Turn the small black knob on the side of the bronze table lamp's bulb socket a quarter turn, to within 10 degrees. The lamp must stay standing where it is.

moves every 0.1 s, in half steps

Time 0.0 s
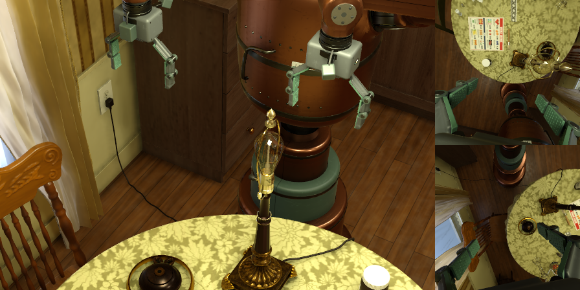C541 R461748597500600500586500449138e435696679 L561737549500600500414500551138e644690576

R500500500500500500460
R506504495499502494460
R515510489499506486460
R526520479496510474460
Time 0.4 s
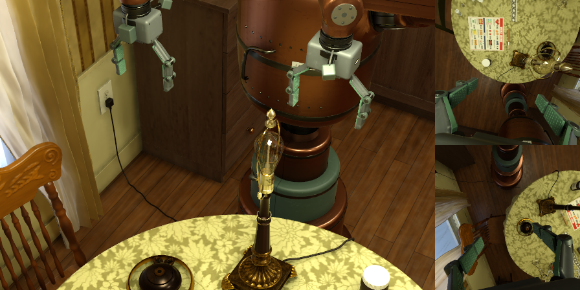C541 R462749596505600500585496448118e435697679 L561737549500600500414500551138e644690576

R535528471495514466460
R541536466492516461460 L500498502
R543536466492518457460
R543538466492518457460
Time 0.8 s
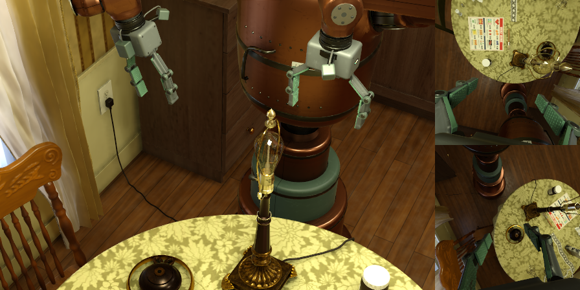C541 R469755590528596494576474440081e432705678 L561737549500600500414500551138e644690576

R541536466492518457460
R541538464492518457460
R541538464492518457467
R541538464492516457500e482566506
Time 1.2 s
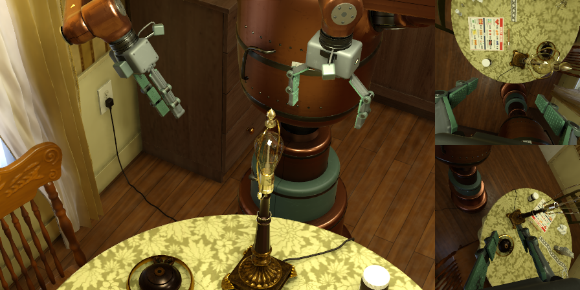C541 R477762584551585486560454434045e428716678 L561737549500600500414500551138e644690576

R541536466492516457500e483566510
R541536464492518457500
R541536466492518457500
R543536464492518457500
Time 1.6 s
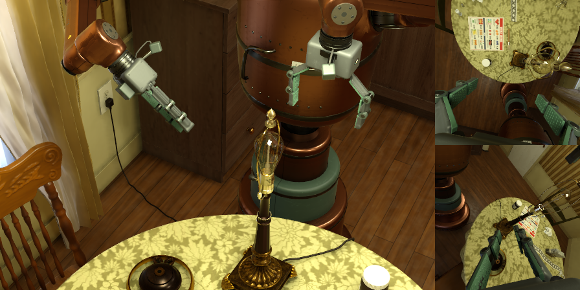C541 R484768578569569476538438432035e426729679 L561737549500600500414500551138e644690576

R541536464492518457500
R543536464494518456500
R543534464494518456500
R545534464492518457500
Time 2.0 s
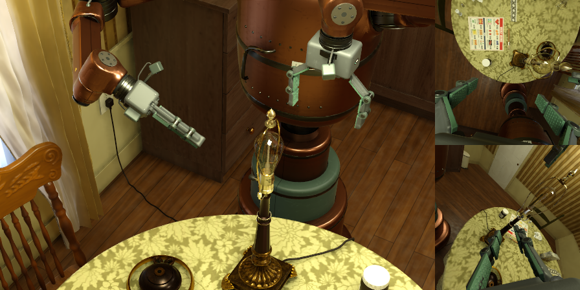C541 R491774571581548466514429431035e425744680 L561737549500600500414500551138e644690576

R543532464492518457500
R543530464492518457500e517602506
R545526464492518457500
R547522463492518457500
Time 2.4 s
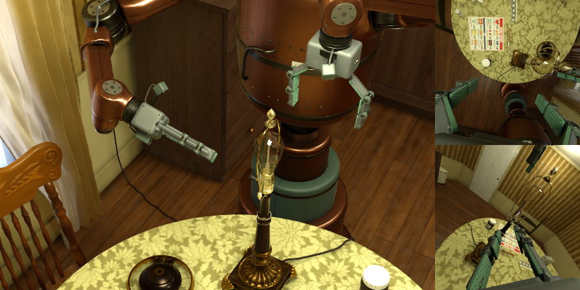C541 R499779564586524456487425435035e428762680 L561737549500600500414500551138e644690576

R551520463492518457500
R545514468492516461500
R538508472495514468500
R522502482496510480500
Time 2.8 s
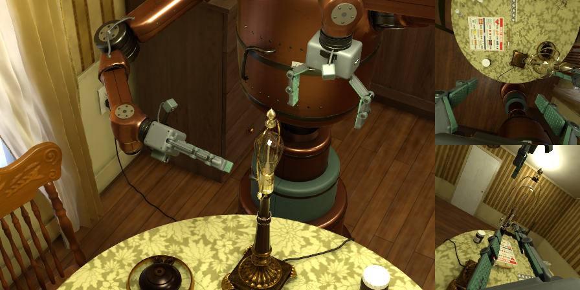C541 R507782559585503448465429439035e435780680 L561737549500600500414500551138e644690576

R513500491499506490500
hold
R502500502
hold
hold
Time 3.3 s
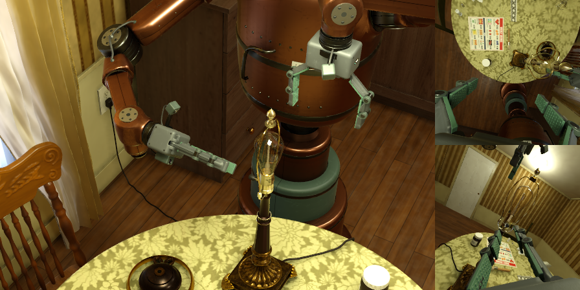C541 R508782558584500446462429440035e437784680 L561737549500600500414500551138e644690576

hold
R521498488500500500495
R540498476498498500491
R557498467
R557500465500498500495e524502458
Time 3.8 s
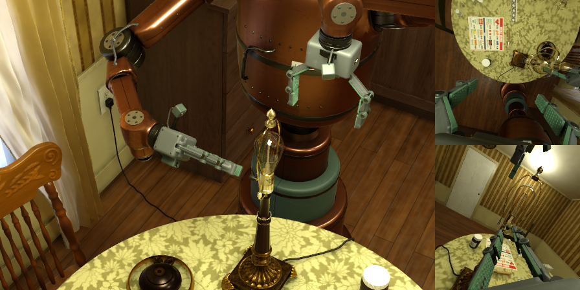C541 R513782555585500447462429441026e440785676 L561737549500600500414500551138e644690576

R549498469500500500500e521498464
R538498476500500500497
R523498486
R515500493
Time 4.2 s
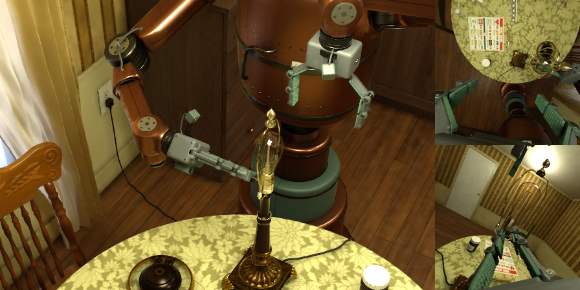C541 R520782550585500447463429440020e443784670 L561737549500600500414500551138e644690576

R508500495
hold
hold
R500500502500502500480
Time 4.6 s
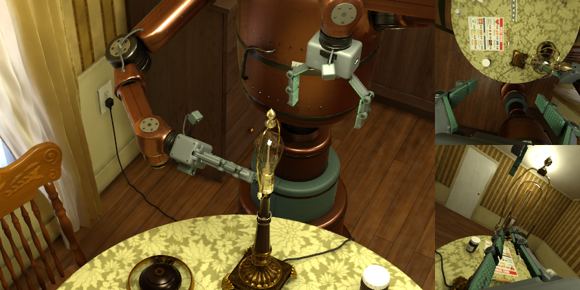C541 R521782549585500447463429440020e444784670 L561737549500600500414500551138e644690576

hold
hold
hold
hold
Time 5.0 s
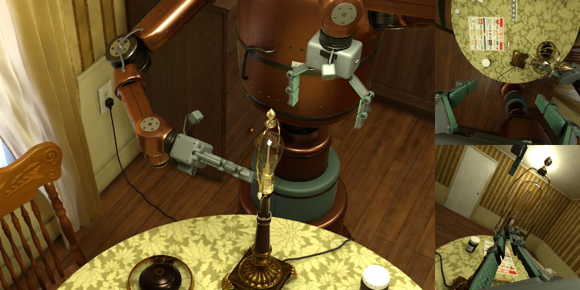C541 R521782549584500446462429441011e444785670 L561737549500600500414500551138e644690576

hold
R500500502502498498500
R500500502513498491500
R500500502530498481500
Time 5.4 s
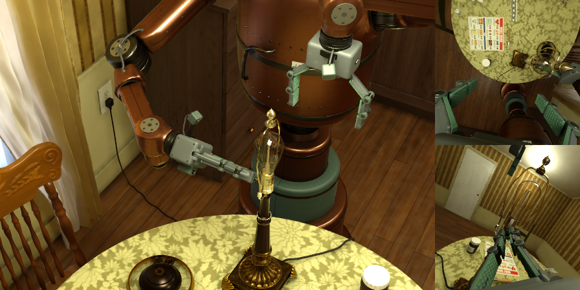C541 R521782549585499447460433438011e444785670 L561737549500600500414500551138e644690576

R500498502553500467500
R500498502570500455500
R500498502584500448500e480462496
R500498502591500443500
